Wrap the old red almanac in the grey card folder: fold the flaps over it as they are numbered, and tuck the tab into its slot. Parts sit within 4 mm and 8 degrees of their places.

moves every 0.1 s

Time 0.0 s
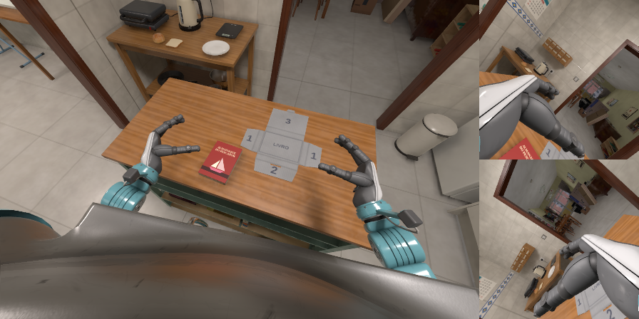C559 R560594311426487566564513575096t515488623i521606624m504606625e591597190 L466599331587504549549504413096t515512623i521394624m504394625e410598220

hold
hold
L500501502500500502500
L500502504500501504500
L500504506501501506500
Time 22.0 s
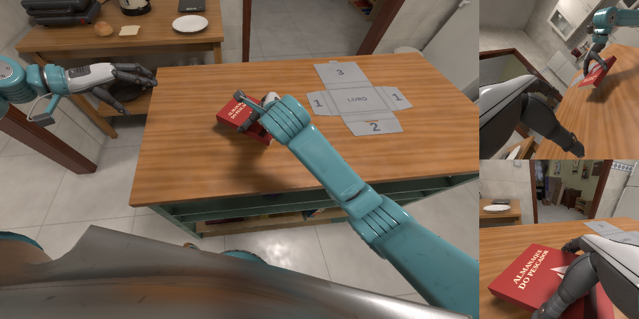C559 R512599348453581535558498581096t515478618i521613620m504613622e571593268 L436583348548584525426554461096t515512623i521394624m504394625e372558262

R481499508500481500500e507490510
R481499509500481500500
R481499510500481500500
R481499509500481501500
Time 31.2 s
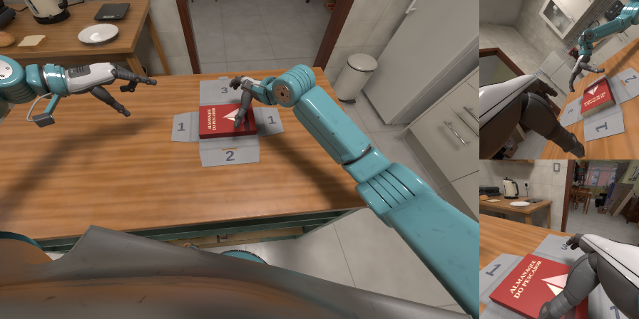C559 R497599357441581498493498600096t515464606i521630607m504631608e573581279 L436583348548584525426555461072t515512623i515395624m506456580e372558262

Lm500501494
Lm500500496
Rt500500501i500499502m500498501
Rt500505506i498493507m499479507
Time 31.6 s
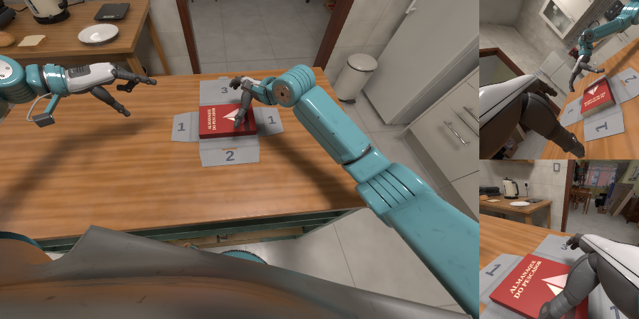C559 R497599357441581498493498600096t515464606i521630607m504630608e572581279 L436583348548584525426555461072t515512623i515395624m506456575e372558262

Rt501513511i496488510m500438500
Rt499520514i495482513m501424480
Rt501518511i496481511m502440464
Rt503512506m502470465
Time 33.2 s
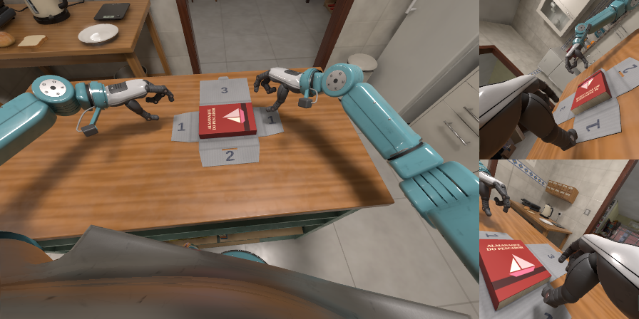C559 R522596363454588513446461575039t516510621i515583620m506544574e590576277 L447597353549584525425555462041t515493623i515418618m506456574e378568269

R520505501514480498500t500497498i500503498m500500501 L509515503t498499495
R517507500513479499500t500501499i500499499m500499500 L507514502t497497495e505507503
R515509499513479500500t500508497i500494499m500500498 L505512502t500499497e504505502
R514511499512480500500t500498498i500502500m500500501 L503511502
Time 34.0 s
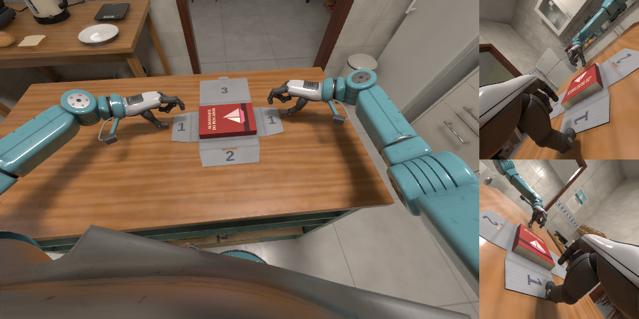C559 R533606362448584516420445525021t516522618i516572618m506544570e582573282 L451608355549584525425555462041t515492617i515415618m506456574e382574271

R499515500t499486500 L501508500
R499509500t499488499 L500505500
R499503500i500504500
Rt501498499
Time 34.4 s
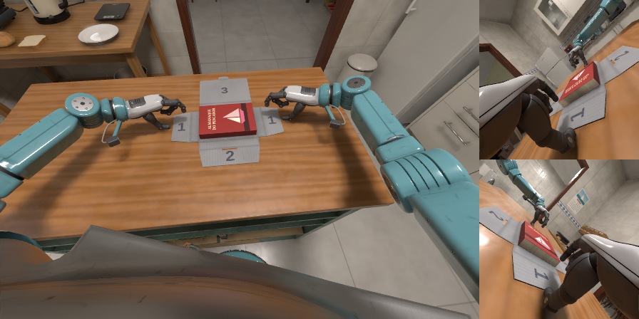C559 R533610362448584516420445525040t514509618i515585618m506543574e580573282 L452610355549584525425555462041t516492617i515415618m506456574e383576271

L500500500
hold
R501501500t499499500 L500501500
R501502500t500499500 L500502500
R500502500
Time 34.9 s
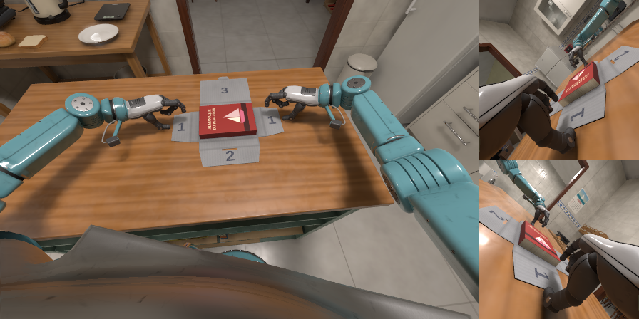C559 R533610362448584516420446525040t515509617i515585618m506543574e580573282 L452610355549584525425555462041t515491617i515415618m506456574e383576271

hold
hold
R494501500t500497500 L508501501t499502500
R489501499 L514500502
R491501499 L511500502
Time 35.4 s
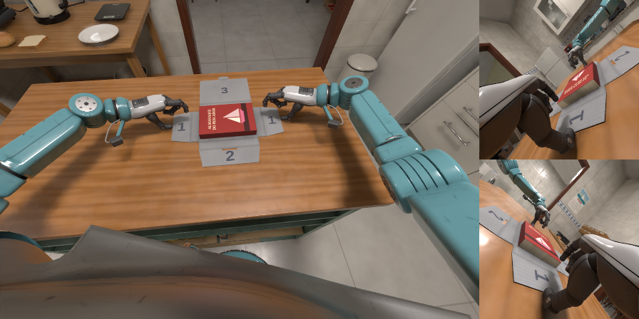C559 R531610362448584516420446525042t514507617i515585618m506543574e580574282 L454610355548584525425554462042t514493617i515415618m506456574e384576272

Rt501499501
R497500500 L503499501t502498500
R498497500t502501501 L503496501
R498493500t502502500 L503492501t502497500
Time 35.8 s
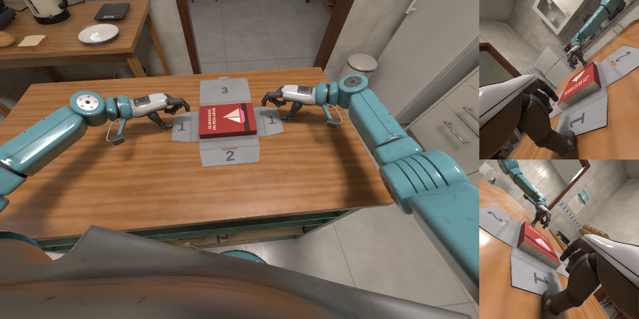C559 R530609362449584516419446525045t514505618i515585618m506543574e580574282 L455609355548584524425554462044t514495617i515415618m506456574e384575272

R497489499t502503500 L503488500
R495486499501500501500t502504499 L504486500t503495500
R493486499t503505499 L506486500
R491487499 L509487501t503495499
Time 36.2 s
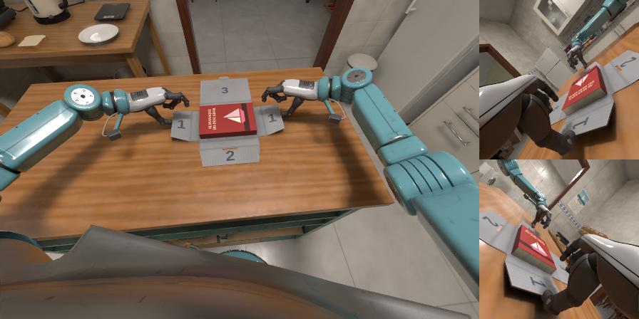C559 R530604362449584516419446524044t514505618i515585618m506543574e582574281 L455604356548584525425554462043t514494618i515415618m506456574e382573273

R489488499t503505499 L511488501t503495499
R487490499t503506499e502499501 L512489501t503494499
R487492499 L512491501t503496499
R486494499 L513493501e501497506
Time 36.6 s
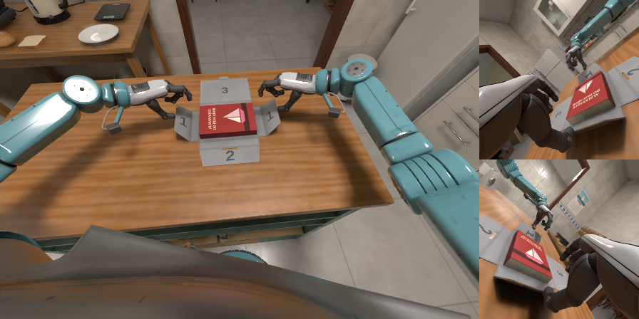C559 R526598362449584516419446524039t515510617i515585618m506543574e583573282 L459598356548584525425554462038t515489617i515415618m506456574e382571275

R488495498t502501500 L511495502
R501498495500499501500 L498498504t502501500
R515502492500498501500t501499500 L485501506
R520506488500495501500t500498500 L479506509t500502501
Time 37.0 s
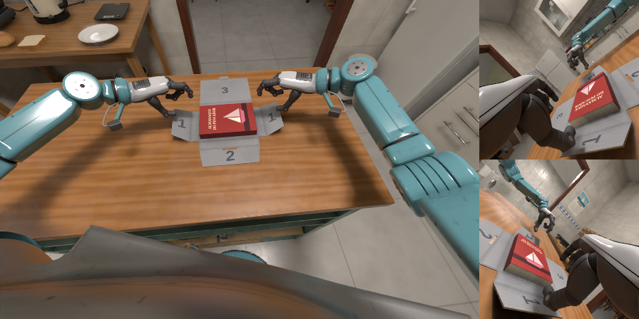C559 R527597359448584516419446523039t517511617i515585618m506543574e585573280 L459597357548584525425554462039t517489617i515415618m506456574e382570276

R519511485500491501500t498497500 L481511511t499502501
R514516485500489500500 L486516512t498502500
R510518486499490500500 L490518511
R504520491499494500500 L495520506t499501500
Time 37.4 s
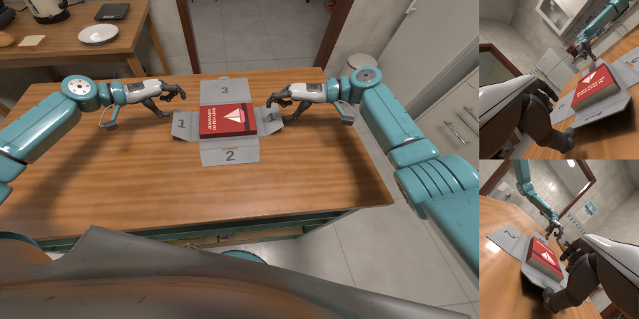C559 R533603353446584508417445512041t515509617i515585618m506543574e586574280 L452603362549584525425555462041t516491617i515415618m506456574e385574277

R499520496 L501520502
R490513498500499500500 L509513501
R484504499 L517503502
R481496498 L519495503
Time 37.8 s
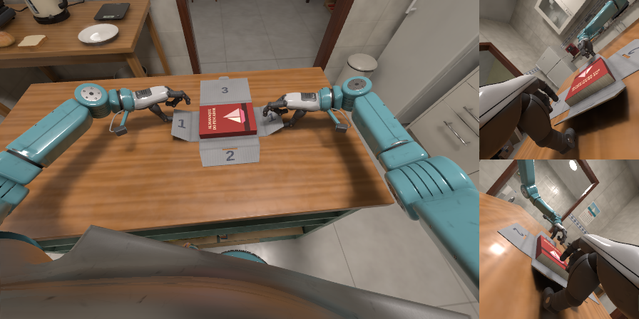C559 R530609352445584507417445510041t515508617i515585618m506543574e583576280 L456609363549584525425555462041t515492617i515415618m506456574e388578278

R482491498 L518491502
R483488498 L516488502e500493508
R484487498 L516486502
R484486498t500500501 L516486502
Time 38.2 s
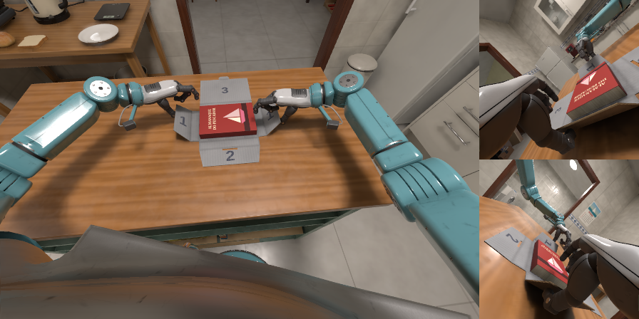C559 R522604351446584507417445510042t515508617i515585618m506543574e582577280 L463604364548584525425554462042t515492617i515415618m506456574e389576281

R483487498500500500500 L517487502
R482489497 L518489502t500499500
R481491497 L519491503
R480494497e497499502 L520494503
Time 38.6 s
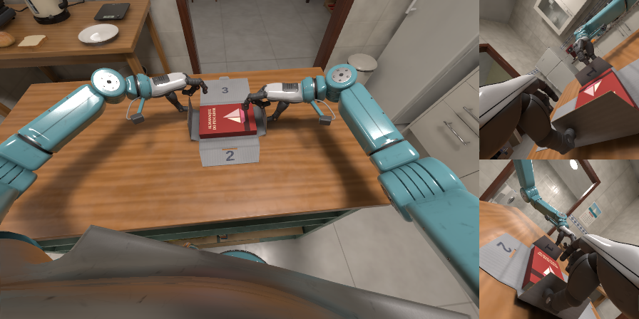C559 R515599350446584507417446510042t515507618i515585618m506543574e580577280 L470599365548584525425554462042t515492617i515415618m506456574e391575285

R480496497t501502499 L520496503
R480500497 L520500503
R480505497 L520505503
R483510497t501501500 L517510503
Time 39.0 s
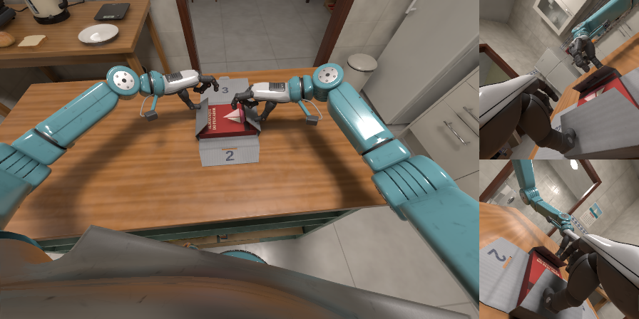C559 R506599349446584507417445510041t515509617i515585618m506543574e578577281 L479599366548584525425554462041t515492617i515415618m506456574e395576289

R487513497 L513513503
R495510499 L506510502
R501505500t501499500 L501505500
R503501500t501498501
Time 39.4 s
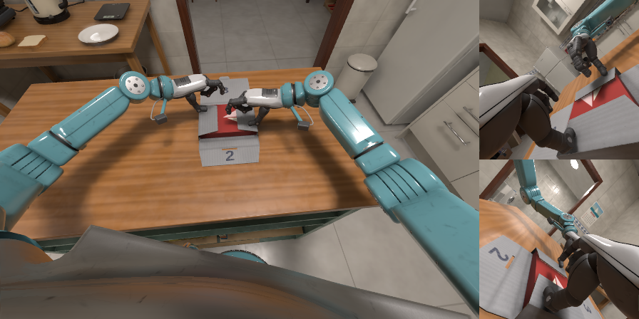C559 R503602348446584507417446510039t515510617i515585618m506543574e576579280 L482602366548584525425554462040t515491617i515415618m506456574e398579290

L499501500
Rt501496501 Lt500502500
hold
Rt500496500
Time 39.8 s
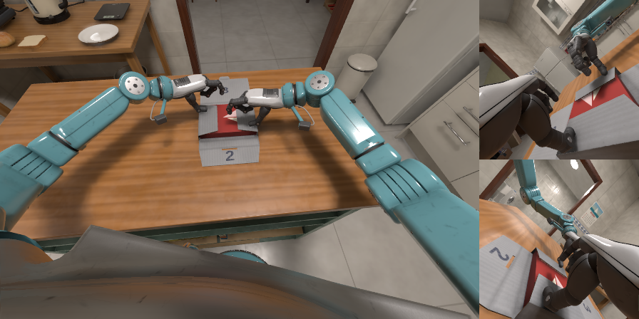C559 R503602348446584507417445510040t516510618i515585618m506543574e576579280 L482602366549584525425554462040t515490617i515415618m506456574e398579290

Rt500496500 Lt500503500
Rt500496500
Rt500496500
Rt500496500 L500500500500501501500t500506504i500497505
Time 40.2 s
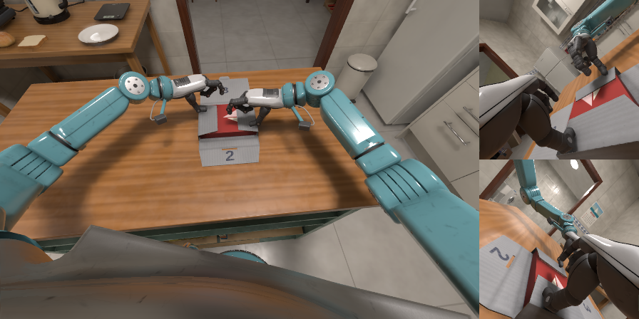C559 R504602348446584507417445510041t516509617i515585618m506543574e576579280 L482602366548584525425554462040t515491617i515415618m506456574e398579290

Rt500496500 L503498499500503506500t500512507i500494507
L506497499499506511500t495517506i500487506
Rt500496500 L508499500499507513500t499522501i500485502
R500501501 L509503500499507514500t500521497i500489499
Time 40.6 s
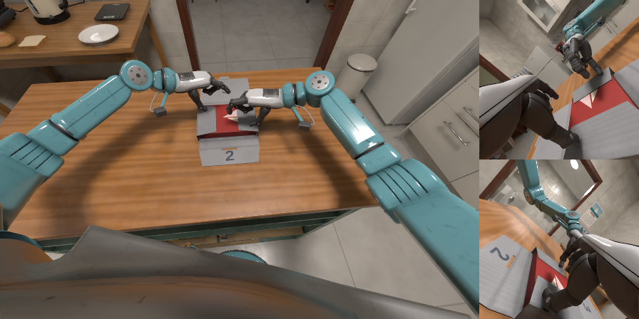C559 R504602348446584507417445510042t515508617i515585618m506543574e576579280 L484601366539590521416544467057t514501625i515401625m506456574e400575295

L510506500499508513500t503517495i500494498
L511506500499508513500t504513495i500497499
L510507499499508513500t503508497
Rt499497500 L510506499499507513500t503504498
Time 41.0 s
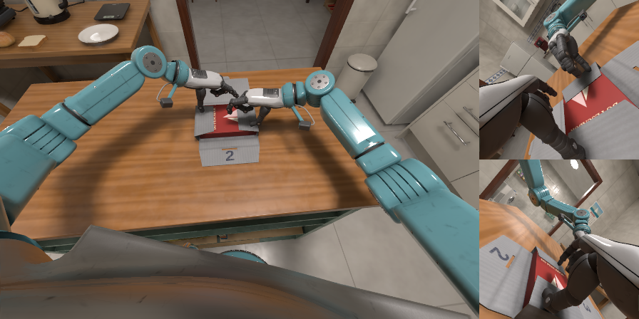C559 R504602348446584507417446510042t516508617i515585618m506543574e576578280 L487603366522596516406525477077t516517620i515394623m506456574e406571302

L510506498500507513500t502499500
L509506498500507513500t502495502
L507507498499507513500t501493503
R500499499 L505506497499507512500t502492503
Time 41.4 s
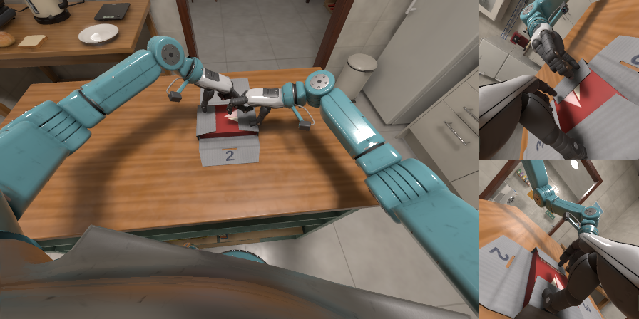C559 R504602348446584507417446510042t516508617i515585618m506543574e576578280 L490606364504599514401506487075t517515621i515394623m506456574e414568308

R502491494500501500500 Lt504492503
R503484488500504500500 L501501500500501502500t501492502
R502488480500513500500t500501500 Lt501493502
R501497475500521500500t500503500 Lt500494501
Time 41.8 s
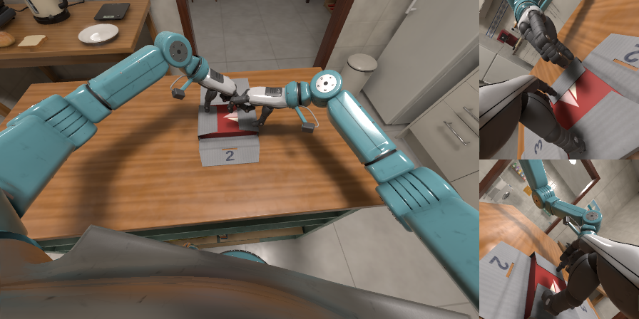C559 R505598343448584512418446518044t515505617i515585618m506543574e584582275 L491607364498599514400500491068t519509624i515394623m506456574e416567309

R500502472500525500500 Lt500495501
R499503472500525501500
R498504471500524501500 Li501501500
R498504472500525501500e488537457 Lt499497500
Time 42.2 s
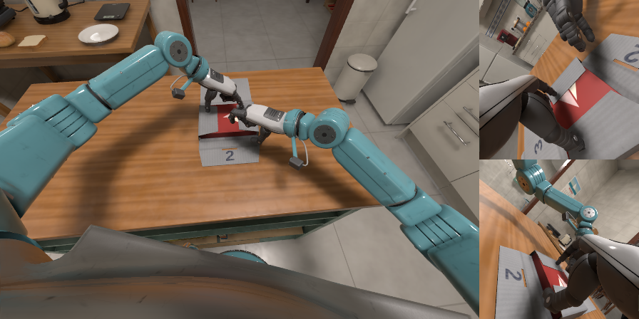C559 R505600332455584529429446546041t515508617i515585618m506543574e594591260 L491607364498599514400499491067t519507624i515394623m506456574e416567309

R500505473501526501500e471543450 Lt499499499
R502507473501527500500 Lt499501498
R502511479500523500500 Lt500501499
R501516488500516500500 Lt501500500i501502501
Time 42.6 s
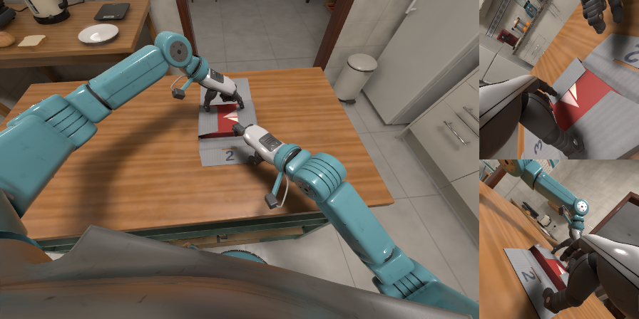C559 R505602322466584543449445566041t515508617i515585618m506543574e580607238 L491607364498599514400499491067t518507622i515395623m506456574e416567309

R499519495500508499500 Lt502499501i501504501
R498519500 Lt501499501i501505502
R498514502 Li500506502
R499507501 Lt500499500i500506502
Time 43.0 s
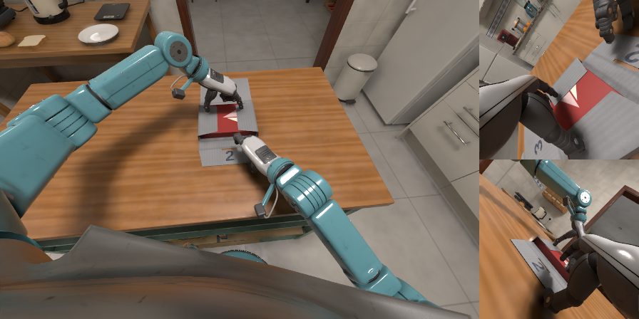C559 R505609320471584547456445571041t515508617i515585618m506543574e576609232 L491607364498599514400500491066t518508623i516398624m506456574e416567309

Li500506501
Li500506501
Rt501498500
hold
Lt499499500i500505501
hold
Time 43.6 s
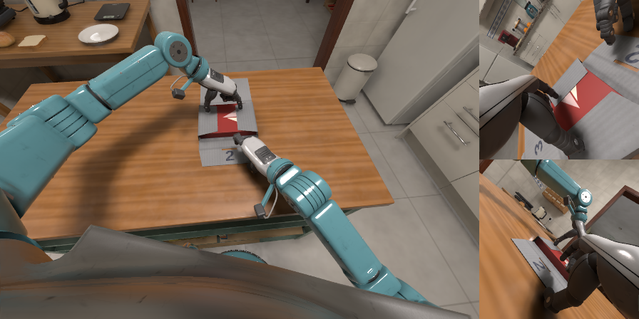C559 R505610320471584547455445571040t515509617i515585618m506543574e576609232 L491606364499599514400500491064t518508623i515402625m506456574e416567309

R499501505 Li500506501
R497501511500501500500t501497501 Li501506501
R497501511
R499501506 Li501505501
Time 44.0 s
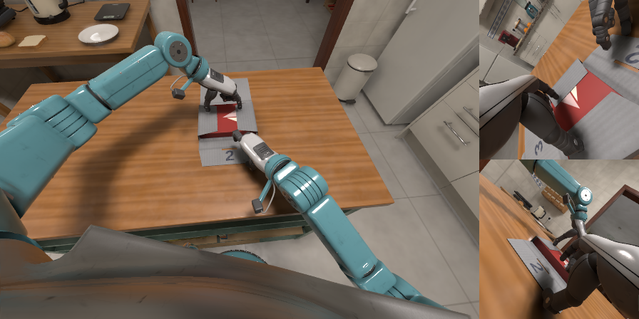C559 R504609323472584547456445571042t516508617i515585618m506543574e574609234 L491606364499599514400500491062t517508623i515404626m506456574e416567309

R500501503 Li501506502
R500500502
R500498502t499500500 Li501505501
R500495502t499501500 Li501504500
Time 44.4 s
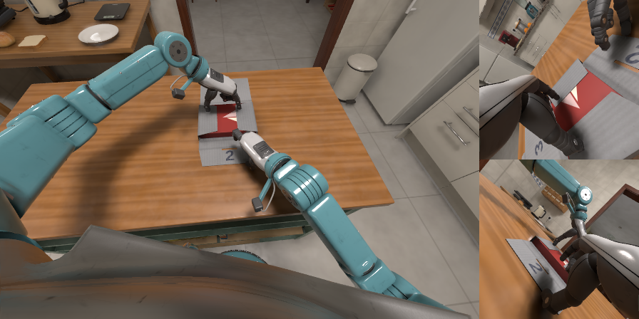C559 R504609323472584546456446572044t517506618i515585618m506543574e574609235 L491606364499599514400501491062t517508623i516406627m506456574e416567309

R500491502t498502500 Li501503500
R500488502e504497510 Lt501499500i501502500
R499485504t498503499e508494516
R499482506500500500500t498503499e506493519
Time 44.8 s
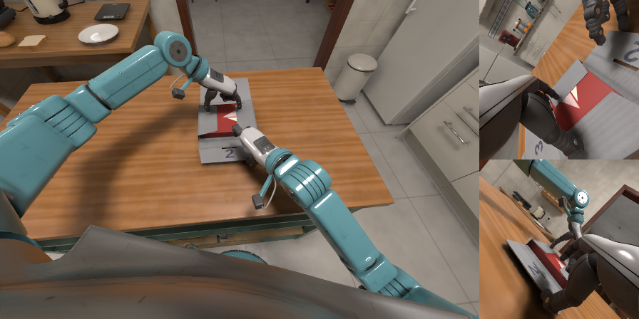C559 R504605324472584547456446572044t516506618i515585618m506543574e576608239 L491606364499599514400501491061t517507623i516405626m506456574e416567309

R499480509t498504499e501494520
R499479512e501492523 Li501503501
R499480515501499499500t498504499e507487528
R498482517502497498500e510484530
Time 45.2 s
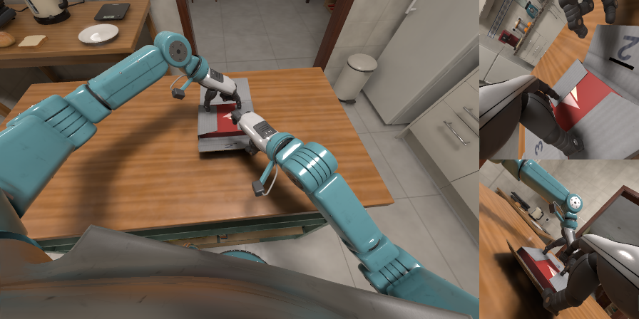C559 R504597327472584546456446572042t516507617i515585618m506543574e577604248 L491606364499599514400500491061t518507622i516405626m506456574e416567309

R497485518503495497500t498503499
R496488519504493496500t498502500 Lt501500500i501502500
R495492520506491495500t498501500
R495498520507490493500 Lt502500500i501501500
